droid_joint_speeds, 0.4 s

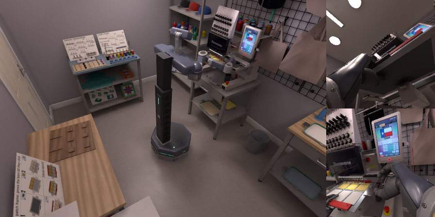R joints -34 99 86 113 -17 -112 -45, 527 -165 370, 36 79 -50, 89 -12 45, 32, tips 15 23 124, 24 71 125, 6 70 125, -10 40 66, -22 39 60. L joints 56 39 -107 88 69 73 -47, 552 147 243, 98 0 18, 18 -2 -98, 1, tips 15 -36 125, 21 -52 125, 4 -52 123, -13 -52 122, -28 -60 109. Torso joints 602. Base. Camera -875 -1300 1203, 38 66 -65, 86 -50 0

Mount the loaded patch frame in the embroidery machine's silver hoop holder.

[0.00, 0.00, -0.01, 0.00, 0.00, 0.00, 0.00, 0.66, 0.000, 0.000, 0.000, 0.000, 0.000, 0.000, 0.000, 0.000, 0.000, 0.000, 0.000, 0.000, 0.000, 0.000, 0.000, -0.37, 0.12, 0.31, -0.31, 0.13, -0.01, 0.12, 1.00, 0.000, 0.000, 0.000, 0.000, 0.000, 0.000, 0.000, 0.000, 0.000, 0.000, 0.000, 0.000, 0.003, 0.001, 0.000, -0.002, 0.000, 0.000, 0.000]
